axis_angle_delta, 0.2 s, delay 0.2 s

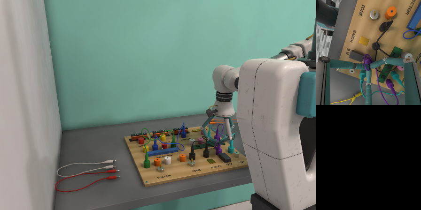R 443 -183 36, 0 1 -100, 97 -26 0, 2, tips 0 -5 164, 9 6 166, -5 4 165. Base. Camera -262 416 516, 86 -40 -31, -43 -90 -1

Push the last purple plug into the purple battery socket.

position: -0.2 -0.2 -0.3; rotation: -0.24 0.96 -0.17 0.7; gripper: 2.0; thumb: 0.0 1.4 -1.0; index: -2.2 -1.4 -1.4; middle: 1.9 -1.2 -1.4
base: 0.0 0.0 0.0
